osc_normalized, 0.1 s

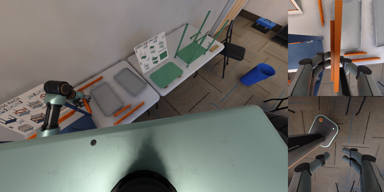R 124 -243 209, -3 7 -100, 59 -80 -7, 31, tips 0 -25 145, 12 23 146, -12 23 146. L 405 355 305, 8 1 -100, 37 -93 2, 15, tips 0 14 145, 12 -18 146, -12 -17 146. Base. Camera 110 -9 929, 41 -6 -91, -15 -99 0

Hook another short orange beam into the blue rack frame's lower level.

[0.000, 0.000, 0.000, 0.000, 0.000, 0.000, 0.50, 0.000, 0.000, 0.000, 0.000, 0.000, 0.000, 0.000, 0.000, 0.000, -0.130, 0.024, -0.074, 0.021, 0.033, 0.006, 0.99, 0.000, 0.000, 0.000, 0.000, 0.000, 0.000, 0.000, 0.000, 0.000, 0.000, 0.000, 0.000]
